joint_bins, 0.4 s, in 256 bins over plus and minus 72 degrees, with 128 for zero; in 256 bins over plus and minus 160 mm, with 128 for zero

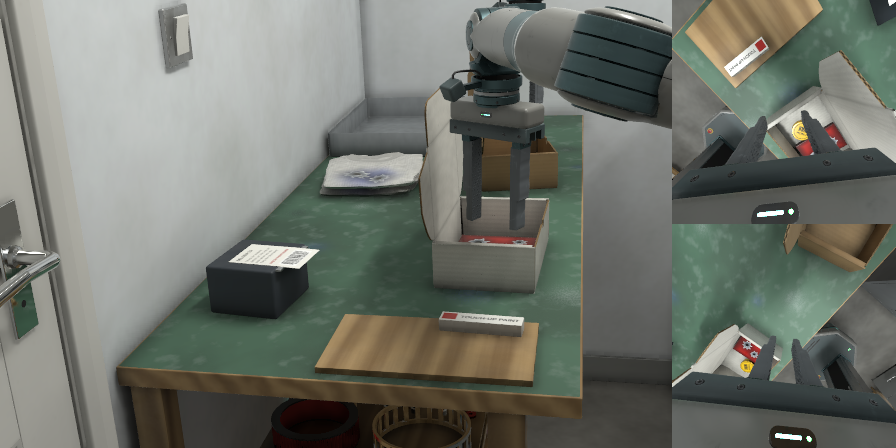R joints 129 46 -114 102 -59 83 -67, 573 -256 182, 1 14 -99, -90 -44 -7, 30. L joints 112 24 -100 97 -71 88 -50, 597 78 121, 2 2 -100, 86 -51 1, 64. Torso joints 523. Base. Camera 499 1318 543, 25 -91 -32, -97 -24 -7

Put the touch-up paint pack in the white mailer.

128 128 128 128 128 128 128 59 126 142 131 136 121 131 77 127 128 128 128 128
